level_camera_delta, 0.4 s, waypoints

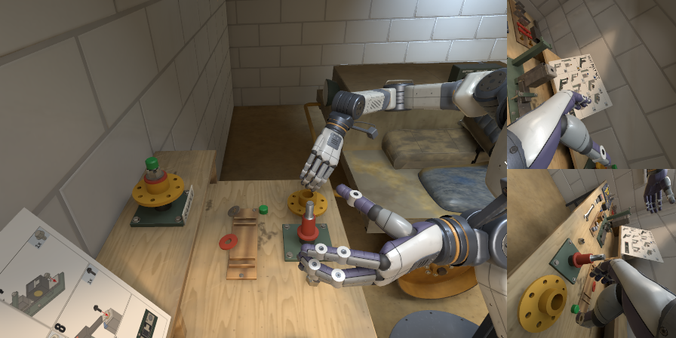R 148 519 719, -50 86 7, -15 0 -99, 74, tips 15 2 124, 21 91 126, 4 91 126, -13 92 121, -27 92 108. L 88 288 301, -84 -15 51, 53 -15 83, 96, tips 15 12 123, 21 -106 124, 4 -106 125, -13 -107 122, -28 -104 102. Base. Camera 658, -2 56 83, 100 4 0

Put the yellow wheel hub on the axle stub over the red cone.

R503543526500501497501t500500500i500500500m500500500r500500500l500502500 L500500500500500500500 B500500500
